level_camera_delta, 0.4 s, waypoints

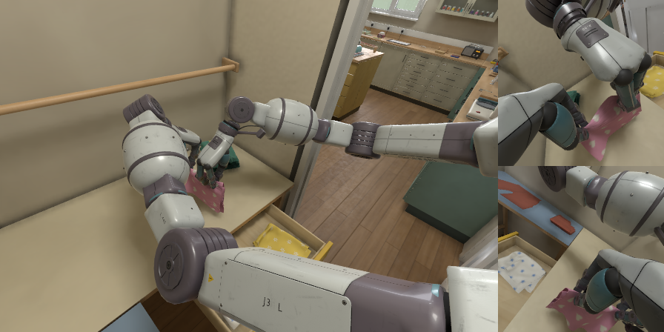R -55 557 614, 0 100 0, -69 0 -72, 0, tips 22 45 154, 31 64 155, 6 64 155. L -153 557 692, 0 100 0, -69 1 -73, 0, tips 23 -43 153, 30 -63 155, 7 -65 154. Base. Camera 1526, 7 61 79, 99 -12 0

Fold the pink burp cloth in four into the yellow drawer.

R500500500500500500501t505541481i496471486m501486492 L500500500t503462483i497526487m500512494 B500500500
